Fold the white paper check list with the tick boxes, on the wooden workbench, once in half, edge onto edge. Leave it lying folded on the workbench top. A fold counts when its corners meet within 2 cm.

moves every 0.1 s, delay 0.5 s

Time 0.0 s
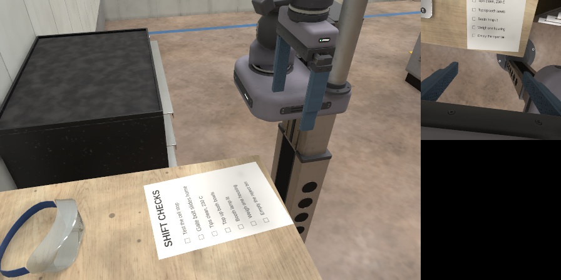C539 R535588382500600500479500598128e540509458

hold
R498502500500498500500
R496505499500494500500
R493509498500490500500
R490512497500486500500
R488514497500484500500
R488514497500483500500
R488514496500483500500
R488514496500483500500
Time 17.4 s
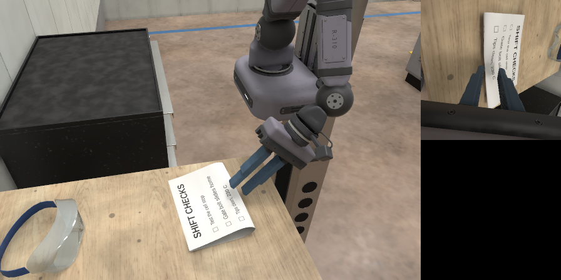C539 R511639377438577489422437500028e548521428

R499499500496516492500
R500499500496516492500
R500498500495515492500
R500498500495516491504
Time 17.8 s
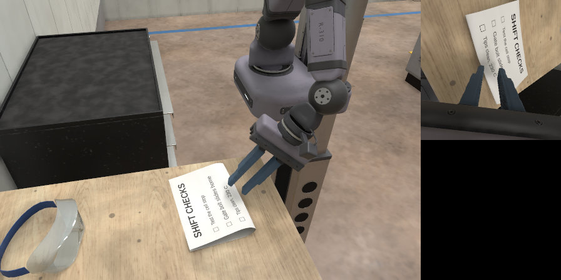C539 R511639377446584498418448523028e544521429

R500498500496516491500
R500498499496515492537
R500498499496515492500
R500498500496516492540
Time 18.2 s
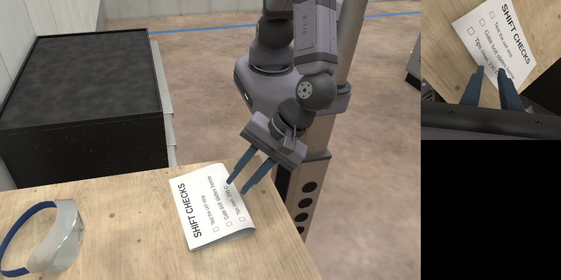C539 R511638378457590504421460546028e540520429

R500498499496516492540
R500498498496516492521
R500498499496515492500
R500498499496515492509
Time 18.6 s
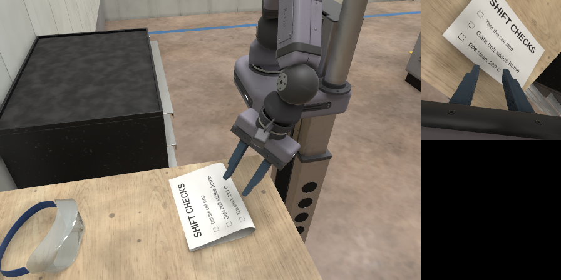C539 R511637377471595506430474566069e536519430

R500498499496515492500
R500498498496515492500
R500498499496512494500
R500498499497508496500
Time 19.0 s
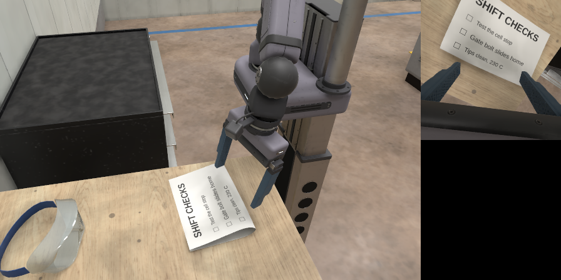C539 R511636377484599506446486583119e533519432

R500499500499504498500
R500500500500501499500
hold
hold
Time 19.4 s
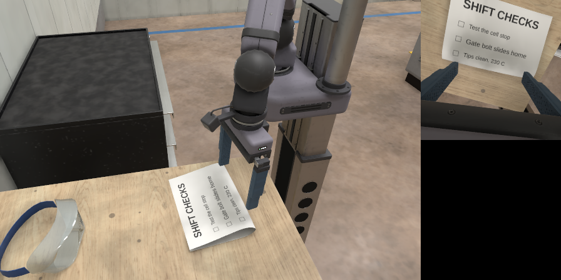C539 R511635376497600501465498594128e530518434

R499506501
R499512501
R499517500
R498519501
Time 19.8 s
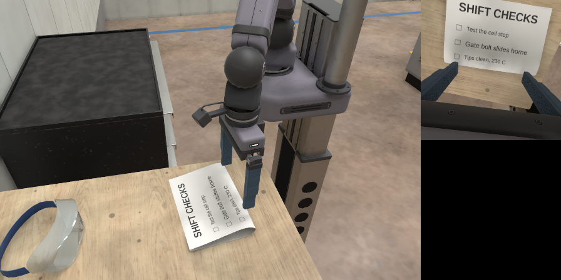C539 R511635376500600500470500595128e529518434

R498517501
R499514500
R500511500
R500509500
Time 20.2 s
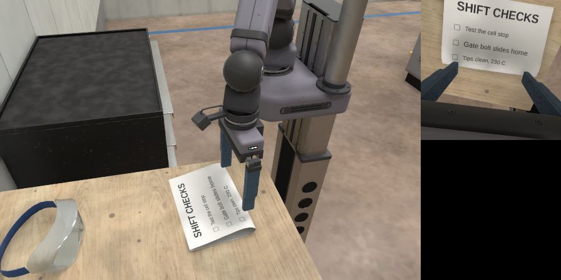C539 R510638376500600500470500595128e528519432

R500507500
R500506500
R501505500
R500505500500500500500
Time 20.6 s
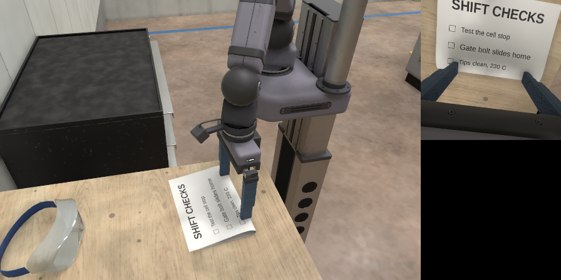C539 R510646377500600500470500595128e527522429

hold
hold
R500497500
R500488500
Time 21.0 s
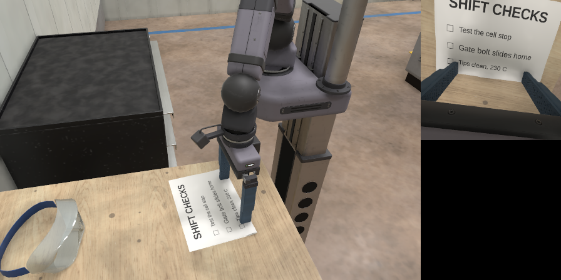C539 R510647377500600500470500595128e527523428

R500477500
R501469500
R501463500
R500459499
R500457500
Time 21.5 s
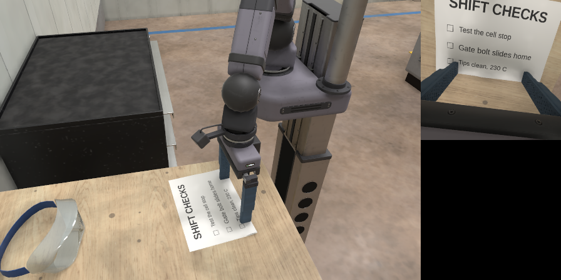C539 R510646377500600500470500595128e527522429

R500457500
R500463500
R500473500
R500486500
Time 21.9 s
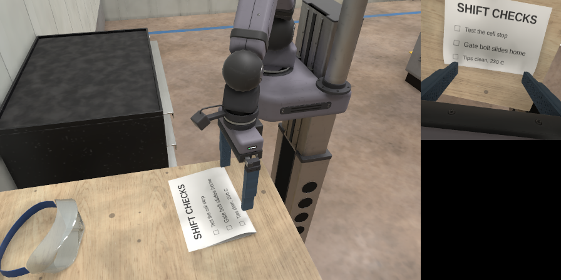C539 R510632376500600500470500595128e530516437

R500496500
hold
hold
hold
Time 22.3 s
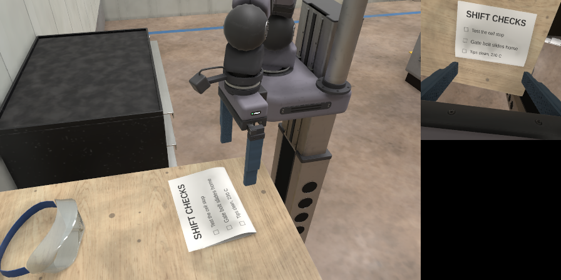C539 R510615377500600500470500595128e532513444

hold
hold
hold
hold
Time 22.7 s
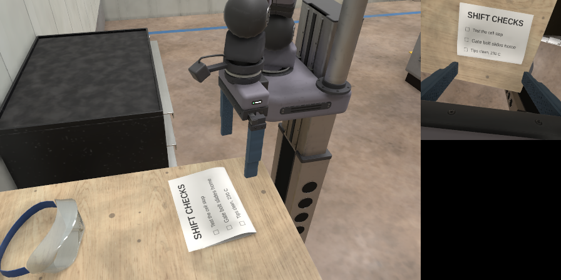C539 R510613377500600500470500595128e532513444

hold
hold
hold
hold
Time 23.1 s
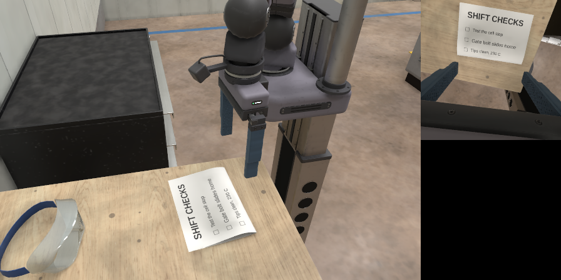C539 R510613377500600500470500595128e532513444

hold
hold
hold
hold
